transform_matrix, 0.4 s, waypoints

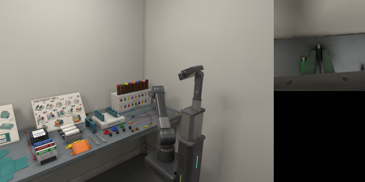R 615 -518 15, 2 -45 -89, -100 -4 0, 12. Base. Camera -720 867 732, 77 -58 -27, -60 -80 -1
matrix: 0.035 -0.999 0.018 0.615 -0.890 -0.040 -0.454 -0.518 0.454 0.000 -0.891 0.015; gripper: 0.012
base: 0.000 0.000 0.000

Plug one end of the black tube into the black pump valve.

matrix: 0.404 -0.890 0.209 0.631 -0.794 -0.455 -0.403 -0.462 0.454 -0.003 -0.891 0.071; gripper: 0.000
